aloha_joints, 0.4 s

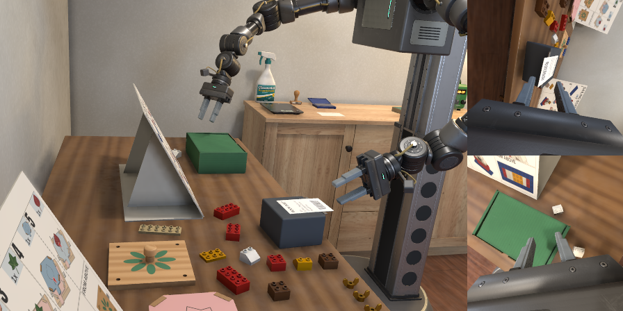R joints 74 17 -110 66 -32 -6 -87, 667 -88 136, 35 36 -86, 71 -71 0, 40. L joints -7 64 -61 96 50 -19 -27, 412 522 105, 90 14 -42, 41 7 91, 39. Torso joints 878. Base. Camera 881 1513 502, -19 -94 -30, -98 17 8
[-0.127, 1.109, -1.057, 1.673, 0.868, -0.333, -0.468, 0.36, 1.299, 0.288, -1.913, 1.146, -0.558, -0.110, -1.522, 0.37, 0.878, 0.000, 0.000, 0.000]

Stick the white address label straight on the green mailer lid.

[-0.021, 1.047, -1.031, 1.534, 0.730, -0.303, -0.412, 0.29, 1.299, 0.289, -1.913, 1.147, -0.557, -0.111, -1.523, 0.37, 0.878, 0.000, 0.000, 0.000]
